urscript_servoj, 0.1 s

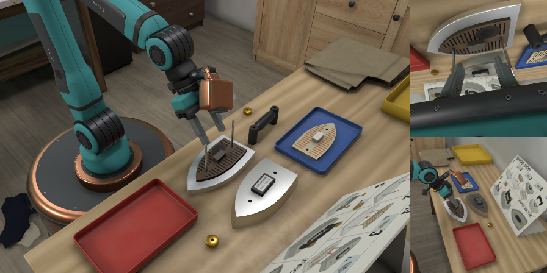R joints -8 -19 127 -1 39 2, 563 66 98, 54 6 -84, -11 99 0, 52. Camera 1006 -390 668, -53 51 -68, 70 71 -1
servoj([-0.1371, -0.3309, 2.2233, -0.0243, 0.6751, 0.0371])
rq_move(134)

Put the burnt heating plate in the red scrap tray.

servoj([-0.1373, -0.2862, 2.2753, -0.0271, 0.5787, 0.0410])
